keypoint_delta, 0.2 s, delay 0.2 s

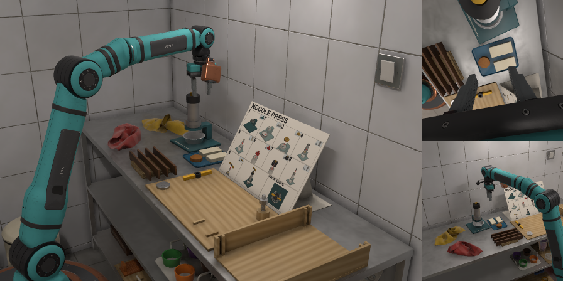R -39 497 1787, 0 100 0, 91 0 41, 52. Camera 767, 0 37 93, 100 0 0

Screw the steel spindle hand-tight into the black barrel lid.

R545509377530499467471499532
